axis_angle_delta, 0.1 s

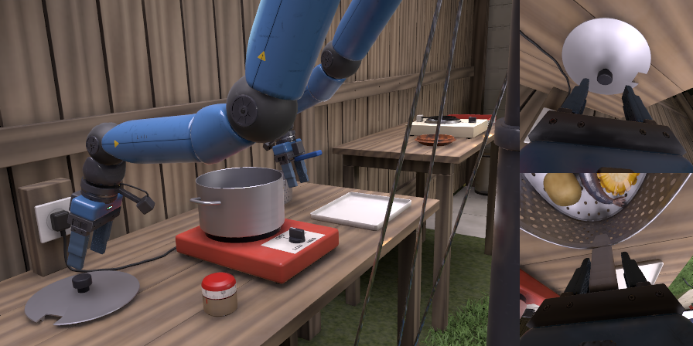R 479 -461 79, -30 4 -95, -16 -99 1, 53. L 612 222 98, 33 9 -94, -26 97 0, 61. Base. Camera -75 762 423, 48 -85 -23, -88 -48 -6

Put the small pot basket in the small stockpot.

right position: 0.0 0.0 0.0; rotation: -0.48 -0.73 0.48 0.1; gripper: 3.9
left position: 0.0 0.0 0.0
base: 0.0 0.0 0.0
